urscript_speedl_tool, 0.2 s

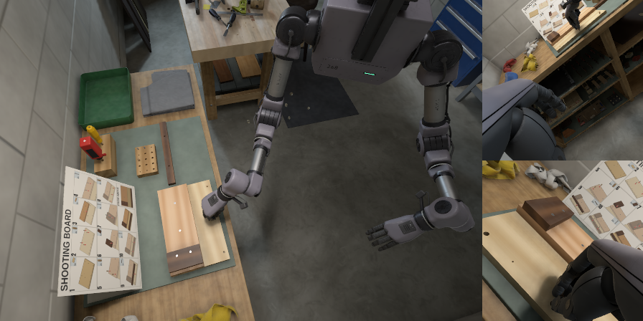R -81 1054 340, 0 100 0, -87 0 -49, 0, tips 15 40 124, 21 55 125, 5 53 126, -12 43 56, -28 40 51. L 532 948 250, 0 100 0, 97 0 24, 88, tips 15 5 124, 25 -98 126, 5 -98 125, -15 -99 122, -38 -94 107. Base. Camera 1109, 2 87 49, 100 -2 0

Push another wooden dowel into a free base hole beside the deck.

speedl(in_tool([-0.001, -0.001, 0.019, 0.00, 0.00, 0.00]), a=5) # right
rq_move(255) # right
set_thumb([0.000, 0.000, 0.000]) # right
set_index([0.000, 0.000, 0.000]) # right
set_middle([0.000, 0.000, 0.000]) # right
set_ring([0.000, 0.000, 0.000]) # right
set_little([0.000, 0.000, 0.000]) # right
speedl(in_tool([0.000, 0.000, 0.000, 0.00, 0.00, 0.00]), a=5) # left
rq_move(21) # left
set_thumb([0.000, 0.000, 0.000]) # left
set_index([0.000, 0.000, 0.000]) # left
set_middle([0.000, 0.000, 0.000]) # left
set_ring([0.000, 0.000, 0.000]) # left
set_little([0.000, 0.000, 0.000]) # left
set_base([0.000, 0.000, 0.00])
